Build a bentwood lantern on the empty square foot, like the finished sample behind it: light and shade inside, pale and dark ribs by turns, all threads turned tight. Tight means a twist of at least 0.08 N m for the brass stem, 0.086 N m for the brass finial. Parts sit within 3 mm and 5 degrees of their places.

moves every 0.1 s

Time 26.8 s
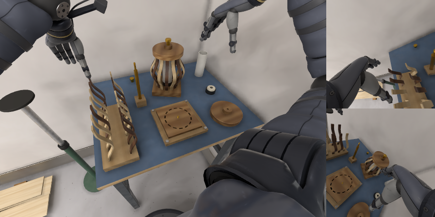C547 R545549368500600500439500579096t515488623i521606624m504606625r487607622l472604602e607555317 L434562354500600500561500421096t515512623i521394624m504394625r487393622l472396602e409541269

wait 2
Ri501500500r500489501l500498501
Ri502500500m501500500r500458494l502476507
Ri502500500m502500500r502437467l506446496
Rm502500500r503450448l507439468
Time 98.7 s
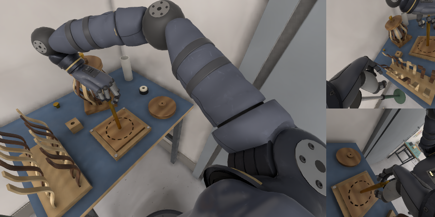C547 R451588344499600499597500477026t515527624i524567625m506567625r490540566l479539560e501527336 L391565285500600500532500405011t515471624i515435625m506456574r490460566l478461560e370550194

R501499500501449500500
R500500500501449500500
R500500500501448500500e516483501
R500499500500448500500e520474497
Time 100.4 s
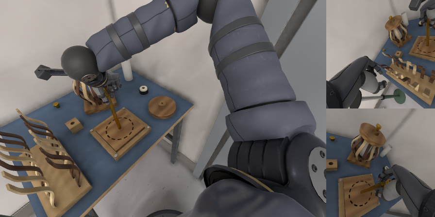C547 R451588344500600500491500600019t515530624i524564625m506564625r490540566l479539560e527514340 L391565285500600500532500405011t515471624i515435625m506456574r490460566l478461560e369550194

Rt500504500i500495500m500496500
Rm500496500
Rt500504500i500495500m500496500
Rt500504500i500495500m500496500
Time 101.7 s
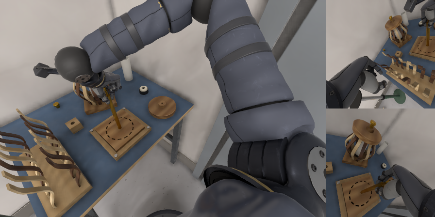C547 R451588344500600500502500600007t515535624i523557625m506558625r490540561l479540555e524514340 L391564285500600500532500405011t515471624i515435625m506456574r490460566l478461560e369550194

R500501500500522500500
R500501500500530500500t501514495i499493497m500494497r500501497l500500498
R501501500500538500500t501513496m500494498l500501498
R501501500500545500500t501515495m500494497l500501498
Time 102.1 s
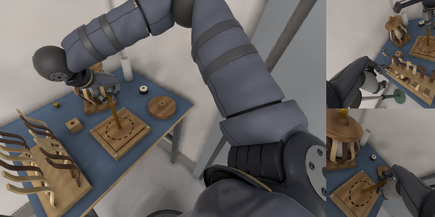C547 R451588344499600500553500585007t515535624i524557625m506558625r491541557l479540552e515515337 L391565285500600500532500405011t515471624i515435625m506456574r490460566l478461560e370550194

R500501501500548499500t502516494i498492497m500493497r499501499
R500501500499549499500t502517494m500492496l500501499e474512493
R501501500500550500500r499501499
R501501500500550500500i498491497r500501499l500501499
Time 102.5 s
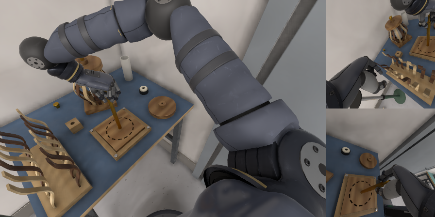C547 R451589344500600500594500535007t515535624i524557625m506558625r490542557l478541551e503521334 L391565285500600500532500405011t515471624i515435625m506456574r490460566l478461560e370550194

R501501500500550500500
R501501500500550501500
R501501500500549501500e501510505
R501501500500549500500
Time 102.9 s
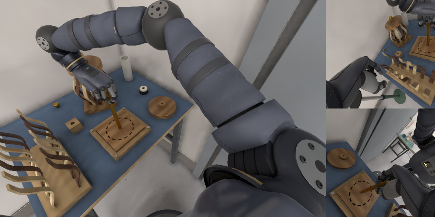C547 R451589344500600500592500461007t515535624i524557625m506558625r490542556l478542551e501527335 L391565285500600500532500405011t515471624i515435625m506456574r490460566l478461560e369550194

R500501500500550500500
R500501500500550501500
R500501500500550501500
R500501500500550501500e537494513
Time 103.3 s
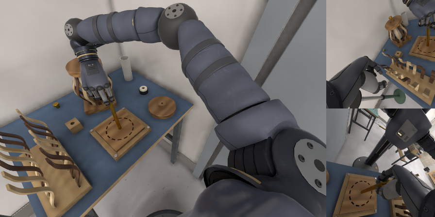C547 R451589344501600500531500405007t515535624i524557625m506558625r490542556l478542551e509529341 L391565285500600500532500405011t515471624i515435625m506456574r490460566l478461560e369550194

R500500500500550501500
R500500500500550501500
R500500500500545501500
R500500500500537501500t507517494i498493497m499490496r500501500
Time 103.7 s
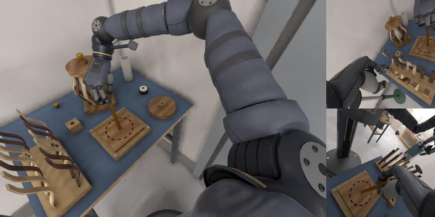C547 R451589344500600500463500407006t510536623i524555625m507559625r490542556l478542551e527525345 L391564285500600500532500405011t515471624i515435625m506456574r490460566l478461560e369550194

R499500500500529501500
R498500500500521500500
R499500500500513500500t510517494i499495498m499489495
hold
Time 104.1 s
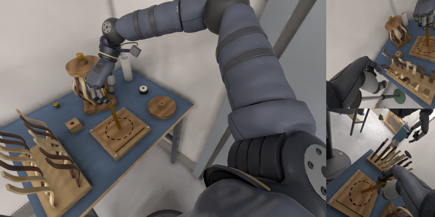C547 R451589344500600500439500421006t510536623i524555624m506560625r490543556l478542551e536522345 L391564285500600500532500405011t515471624i515435625m506456574r490460566l478461560e369550194

Rt511517494
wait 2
Rt506508498i499497499m500494498
Rt499500500i500499500m500499500
Rt500499500i500502500m500501500
R499498500500500500500t500498500i500503500m500503500
R499489500t500497500i500504500m500504500
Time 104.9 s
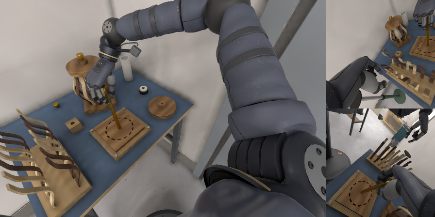C547 R451588344500600500439500421011t510533624i525557625m506561625r490543556l478542551e536522345 L391565285500600500532500405011t515471624i515435625m506456574r490460566l478461560e369550194

R500478500t501493500i501509500m500508500r500499502l500499501
R501468500t503484500i500518500m500515500r500497503l501497503
R501463500t504478501i500525501m500521500r500499505l500499504
R502464500501497499500t503475501i499526501m500524500r500499503l500499503
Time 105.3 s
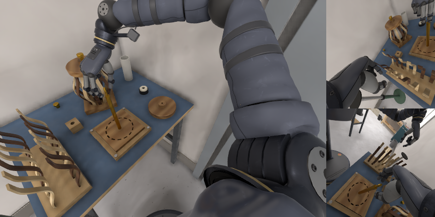C547 R451578344500600500439500421035t512522624i525571625m506573626r490541558l478540553e537517343 L391565285500600500532500405011t515471624i515435625m506456574r490460566l478461560e369550194

R505471500501493498500t502483500m500516500r500500502l500501504
R510486502502485496500r500500502l501499504
R515501505504478494500r500500502l501499504
R516512508505475494500r500500502
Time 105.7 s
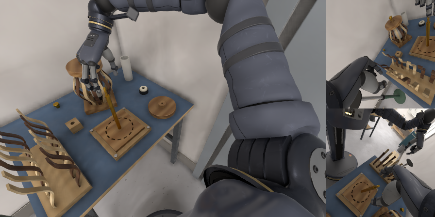C547 R456569345505600504457506410076t515502624i524592626m506593626r490541562l479539558e534515341 L391565285500600500532500405011t515471624i515435625m506456574r490460566l478461560e369550194

R515515510505474495500i499500500r500500502
R514517512505474495500r500500502
R513517514505474495500r500500502
R511518517505474495500
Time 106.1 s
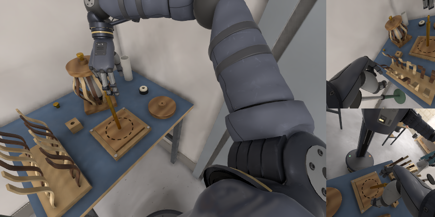C547 R462576351508599514496515401076t515501624i523592626m506593626r490541565l479539559e528518342 L391565285500600500532500405011t515471624i515435625m506456574r490460566l478461560e369550194

R510518520505474496500e484505499
R509518522505473496500
R508517524504473497500
R506517526504474497500
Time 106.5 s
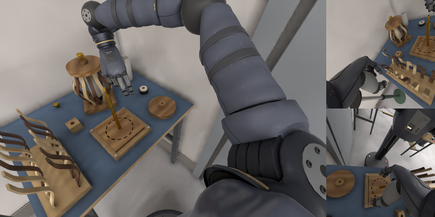C547 R466584361505597524536520409076t515501624i523592626m506593626r490541565l479539559e522521342 L391565285500600500532500405011t515471624i515435625m506456574r490460566l478461560e369550194

R506517528504474497500
R505518528503473496500
R505517529503473496500
R504517529504474497500
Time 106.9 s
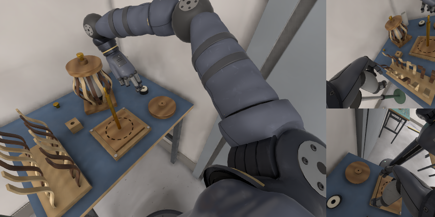C547 R468590372500596528566521428076t515501624i523592626m506593626r490541565l479539559e517526343 L391564285500600500532500405011t515471624i515435625m506456574r490460566l478461560e369550194

R504516529504474497500
R504515529504474496500
R504515530504474495500
R504514529504474495500
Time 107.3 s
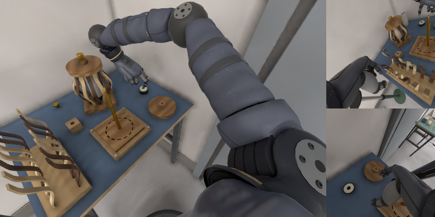C547 R470598387493594532592519465076t515501624i523592626m506593626r490541565l479539559e515529343 L391564285500600500532500405011t515471624i515435625m506456574r490460566l478461560e369550194

R503513529504475495500
R503513528505475496500e507508505
R504513528506475496500e512512508
R504512528507475495500e515513508
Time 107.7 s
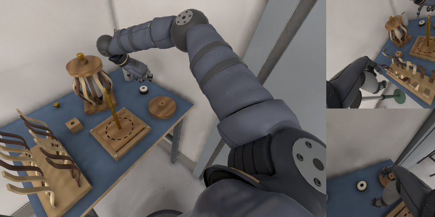C547 R471603398488593534599513498076t515501624i523592626m506593626r490541565l479539559e518533345 L391565285500600500532500405011t515471624i515435625m506456574r490460566l478461560e370550194

R502511528507475496500e517514508
R501513527508476496500e517514507
R501515526508477497500e518515507
R501521521507481498500e514514505
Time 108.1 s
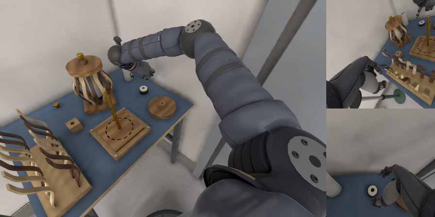C547 R472610412480590539592503540076t515501624i523592626m506593626r490541565l479539559e525540348 L391565285500600500532500405011t515471624i515435625m506456574r490460566l478461560e369550194

R501526515506487499500e507517504
R500526507503493500500e504519503
R499523502501498501500e501519502
R500518500e500515501
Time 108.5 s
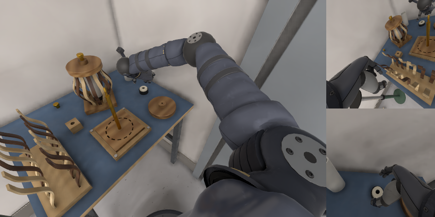C547 R472620416477589540586500551076t515501624i523592626m506593626r490541565l479539559e526547349 L391565285500600500532500405011t515471624i515435625m506456574r490460566l478461560e369550194

R500512500
hold
R500502500
hold
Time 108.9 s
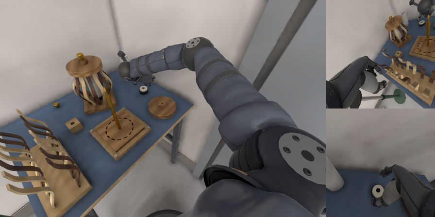C547 R472624416476588540586500551076t515501624i523592626m506593626r490541565l479539559e526550349 L391565285500600500532500405011t515471624i515435625m506456574r490460566l478461560e369550194

R500500499
hold
hold
hold
R500509500
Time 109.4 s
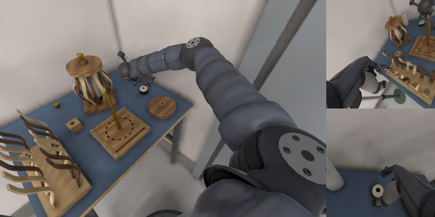C547 R472624416476588540586500551076t515501624i523592626m506593626r490541565l479539559e526550349 L391565285500600500532500405011t515471624i515435625m506456574r490460566l478461560e369550194

R500518500
R500522500
R501520500
R500517499
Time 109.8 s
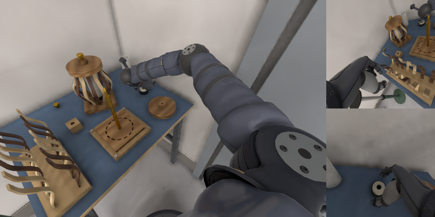C547 R472631416476588540586500550076t515501624i523592626m506593626r490541565l479539559e524555349 L391565285500600500532500405011t515471624i515435625m506456574r490460566l478461560e369550194

R500514499
R500511500
R500508500
hold
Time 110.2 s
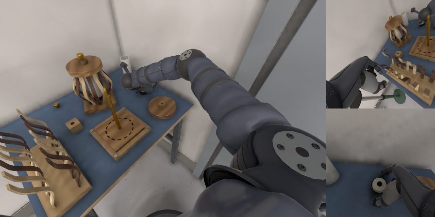C547 R472637416476588540586500551076t515501624i523592626m506593626r490541565l479539559e523558348 L391565285500600500532500405011t515471624i515435625m506456574r490460566l478461560e369550194

hold
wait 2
Rt500504500i500498500m500496500
Rt500505500i500497500
Rt500505500i500497500m500495500
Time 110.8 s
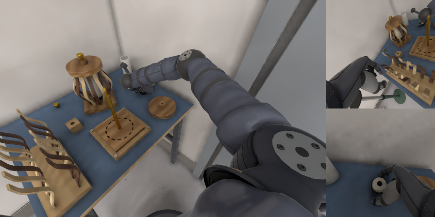C547 R472637416476588540586500551071t515504624i523591626m506590626r490541565l479539559e523558348 L391565285500600500532500405011t515471624i515435625m506456574r490460566l478461560e369550194

Rt500505500i500497500m500495500
Rt500504500i500497500m500495500
Rt500504500i500497500m500495500
Rt500504500i500497500m500495500
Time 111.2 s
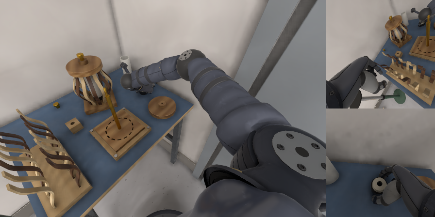C547 R472637416476588540586500551061t515509624i523587626m506584626r490541565l479539559e523558348 L391565285500600500532500405011t515471624i515435625m506456574r490460566l478461560e369550194

Rt500504500i500497500m500495500
Rt500504500i500496500m500494500
Rt500504500m500494500
Rt500499500i500496500m500500499
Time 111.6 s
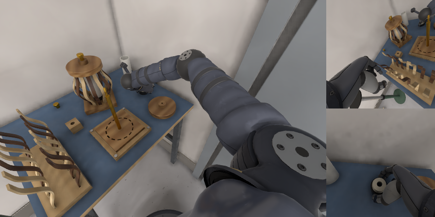C547 R472637416476588540586500551053t515512624i523582626m506579626r490541565l479539559e523558348 L391565285500600500532500405011t515471624i515435625m506456574r490460566l478461560e369550194

Ri500496500
Ri500496500
Ri500495500
Ri500495500
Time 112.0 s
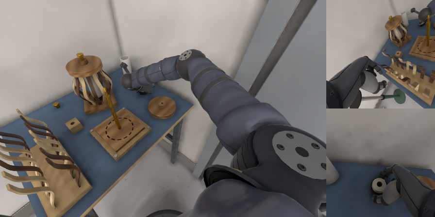C547 R472637416476588540586500551053t515511624i523578626m506580625r490541565l479539559e523558348 L391565285500600500532500405011t515471624i515435625m506456574r490460566l478461560e369550194

Rt500502500i500499499
Rt500508500i500498499m500498500r500500499l500500499
Rt500511499i500497499m500496499r500500497l501500497
Ri500496500
Ri500494499m500496499r500500497l501501497
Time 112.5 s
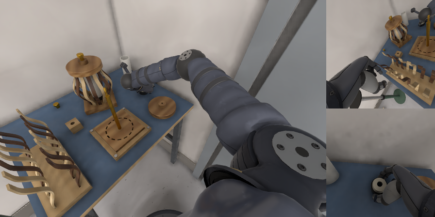C547 R472637416476588540586500551050t515514624i524578625m506579625r490541563l479539558e523558348 L391565285500600500532500405011t515471624i515435625m506456574r490460566l478461560e369550194

Rr500500497l500500497
hold
R500500500t501509500i499495500m500496500r499500497l500500498
R500498500
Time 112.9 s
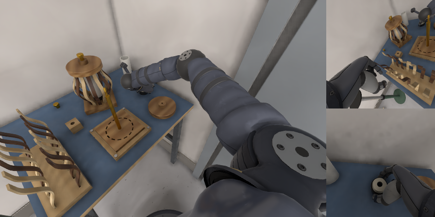C547 R472637416476588540586500551050t515513624i524577625m506578625r490541559l479539554e523558348 L391565285500600500532500405011t515471624i515435625m506456574r490460566l478461560e369550194

R500488500r500501497l500501498
R500476499
R499467494500498500500
R497462486500496500500r500501499l500501499
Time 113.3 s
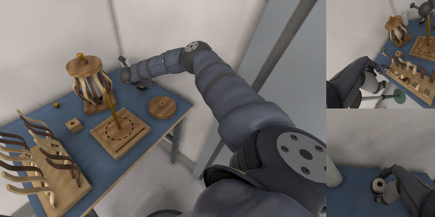C547 R472629414476588540586500552050t515513625i524577625m506578625r490541557l479540552e526552349 L391565285500600500532500405011t515471624i515435625m506456574r490460566l478461560e369550194

R495462477500494500500
R493464470500492500500
R491465467500491500500t502509499r499501499l500501499
R490465467500491500500
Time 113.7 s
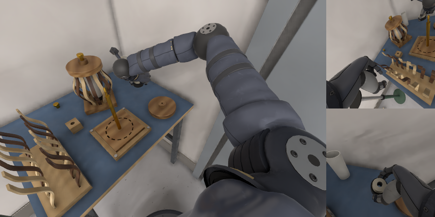C547 R468610401471588537578500562050t516513625i524577626m506578625r490543556l478541551e533541350 L391565285500600500532500405011t515471624i515435625m506456574r490460566l478461560e369550194

R490465466499491500500e510474496
R490465466499491500500e508474495
R490465466500491500500e506478495
R490466465500491500500e505481495
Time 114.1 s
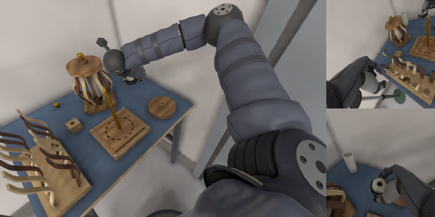C547 R463595386466588533569500572050t516513625i524577626m506578625r490543556l478542551e538531348 L391565285500600500532500405011t515471624i515435625m506456574r490460566l478461560e369550194

R490467465499491500500e505483495
R490468464499491500500
R490469464500491500500
R490469463500491500500t500509499
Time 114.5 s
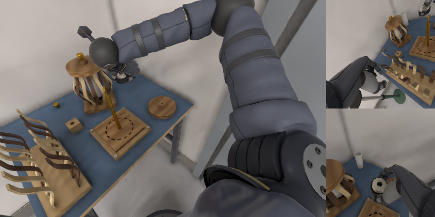C547 R459583372462588529560500580050t516513625i524577626m506578625r490543556l478542551e539523345 L391565285500600500532500405011t515471624i515435625m506456574r490460566l478461560e369550194

R490469463500490500500
R491469464500490499500
R491471465499491500500
R491473468499493500500
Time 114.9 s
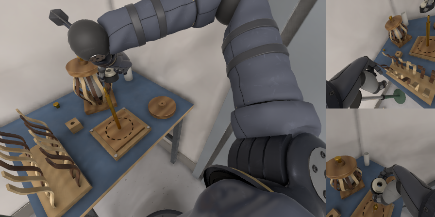C547 R454568354458588522547500588050t516513625i524577626m506578625r490543556l478542551e539516342 L391565285500600500532500405011t515471624i515435625m506456574r490460566l478461560e369550194

R492478472500494500500
R493484476500494500500
R495498483500496500500e495493496
R497510491500498500500
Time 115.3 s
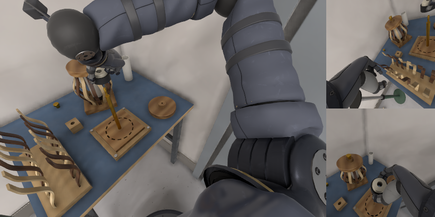C547 R452563345457588520541500591050t516513625i524577626m506578625r490543556l478542551e536511340 L391565285500600500532500405011t515471624i515435625m506456574r490460566l478461560e369550194

R499515496
R500512499
R500506501
R501502500
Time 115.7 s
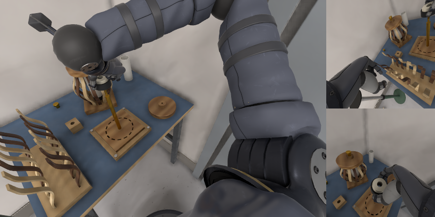C547 R451568344457588519540500591050t516513625i524577626m506578625r490543556l478542551e535513340 L391565285500600500532500405011t515471624i515435625m506456574r490460566l478461560e369550194

hold
hold
hold
R500509500
R500517500
